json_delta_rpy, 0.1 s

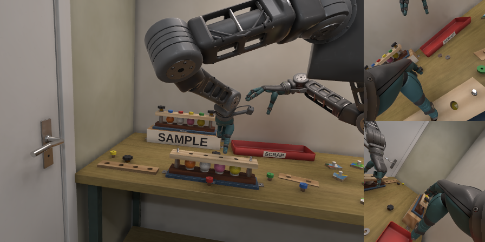R 355 -261 1097, 38 32 -87, 67 55 50, 96, tips 15 -12 123, 21 106 124, 4 106 125, -13 107 122. L 325 66 973, -1 2 -100, -49 87 2, 72, tips 15 12 123, 15 -105 123, 6 -43 75, -10 -40 66. Base. Camera -126 874 1263, 63 -75 -22, -76 -65 6

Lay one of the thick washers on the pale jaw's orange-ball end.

{"left": {"position": {"x": -0.1, "y": -5.6, "z": 3.0}, "rotation": {"roll": -0.3, "pitch": 0.2, "yaw": -0.2}, "grip": 0.55, "thumb": {"thumb_x": 0.0, "thumb_y": -6.0, "thumb_z": 0.9}, "index": {"index_x": 0.0, "index_y": 9.5, "index_z": -1.5}}}
